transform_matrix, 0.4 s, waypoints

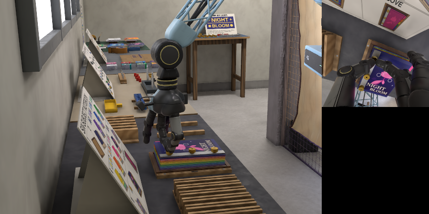R 671 399 89, -1 1 -100, 55 -84 -1, 0, tips 0 -13 173, 30 95 176, 0 10 175, -30 95 176. Camera 561 1594 526, 11 -96 -26, -99 -10 -2
matrix: 0.838 0.545 -0.006 0.671 0.545 -0.838 0.007 0.399 -0.002 -0.009 -1.000 0.089; gripper: 0.000; thumb: 0.000 -0.013 0.173; index: 0.030 0.095 0.176; middle: 0.000 0.010 0.175; ring: -0.030 0.095 0.176

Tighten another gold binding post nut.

matrix: 0.966 -0.257 -0.002 0.668 -0.257 -0.966 0.002 0.400 -0.002 -0.001 -1.000 0.083; thumb: 0.000 0.000 0.167; middle: 0.000 -0.013 0.163
